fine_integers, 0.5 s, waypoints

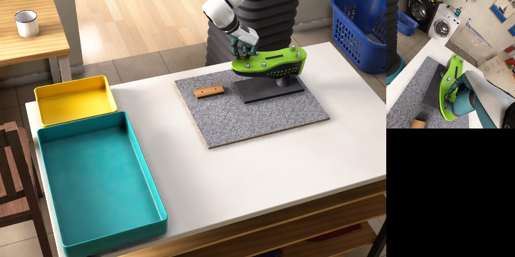R 531 -413 1011, 0 1 -100, 29 96 1, 8, tips 15 30 124, 15 63 126, 6 44 74, -10 40 66, -22 39 59. Base. Camera 1707 -1241 2097, -62 34 -71, 45 89 4
53138,-41315,101138,4546,31063,86,794,1529,3035,12439,1531,6287,12559,610,4373,7389,-1019,4044,6556,-2172,3940,5946,0,0,0

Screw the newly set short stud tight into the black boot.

53184,-41294,101148,5909,30889,36,30,1579,3664,12317,1662,5410,12426,606,4375,7296,-1022,4046,6507,-2111,3953,5858,2,3,0
